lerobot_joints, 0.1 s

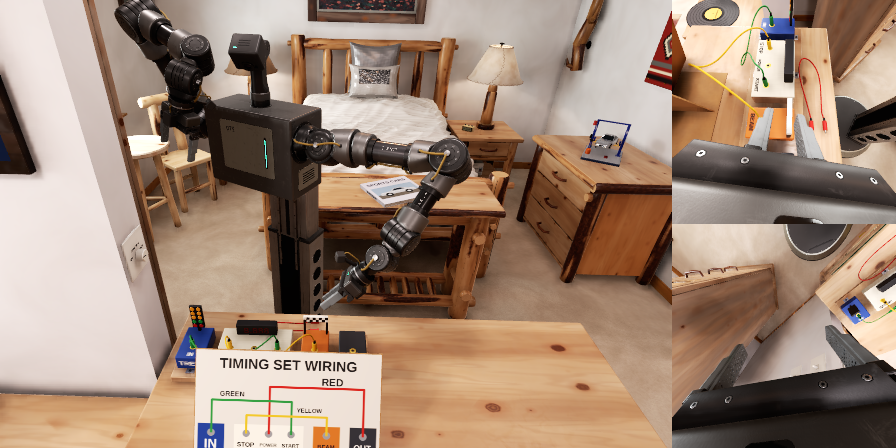R joints 153 3 -101 117 -73 55 -158, 335 -80 1380, 6 -28 -96, 10 96 -27, 110. L joints 24 100 -73 122 -9 15 -144, 325 421 1022, 38 -60 -70, -91 -37 -17, 30. Torso joints 882. Base. Camera 1084 876 1796, -75 -43 -51, -50 86 2
{"right_j1.pos": 152.6, "right_j2.pos": 2.8, "right_j3.pos": -101.2, "right_j4.pos": 116.6, "right_j5.pos": -73.2, "right_j6.pos": 54.9, "right_j7.pos": -158.1, "right_grip.pos": 100, "left_j1.pos": 24.4, "left_j2.pos": 99.7, "left_j3.pos": -73.0, "left_j4.pos": 122.4, "left_j5.pos": -8.9, "left_j6.pos": 14.9, "left_j7.pos": -144.4, "left_grip.pos": 28, "t1.pos": 881.9, "forward.pos": 0.0, "left.pos": 0.0, "turn_left.pos": 0.0}

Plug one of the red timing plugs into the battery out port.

{"right_j1.pos": 152.7, "right_j2.pos": 2.6, "right_j3.pos": -101.2, "right_j4.pos": 116.4, "right_j5.pos": -73.2, "right_j6.pos": 54.9, "right_j7.pos": -158.5, "right_grip.pos": 100, "left_j1.pos": 25.9, "left_j2.pos": 96.3, "left_j3.pos": -68.8, "left_j4.pos": 121.7, "left_j5.pos": -15.0, "left_j6.pos": 14.3, "left_j7.pos": -144.0, "left_grip.pos": 28, "t1.pos": 881.8, "forward.pos": 0.0, "left.pos": 0.0, "turn_left.pos": 2.1}
